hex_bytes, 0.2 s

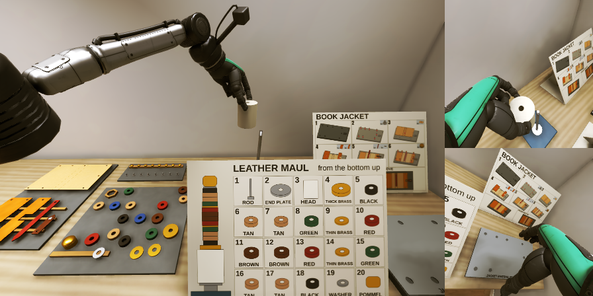R 445 214 191, 0 100 0, 33 0 95, 96, tips 15 -12 123, 21 106 124, 4 106 125, -13 107 122, -28 104 102. L 70 128 492, 43 89 -17, -36 -1 -93, 32, tips 16 -14 124, 15 -78 125, 6 -45 63, -10 -43 56, -22 -42 51. Base. Camera 466, -1 49 87, 100 1 0

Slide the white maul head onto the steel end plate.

80080080080080080000080080080080080080080080080080080080080080080083A7BB85E800800800D33800800800800800800800800800800800800800800800800800800
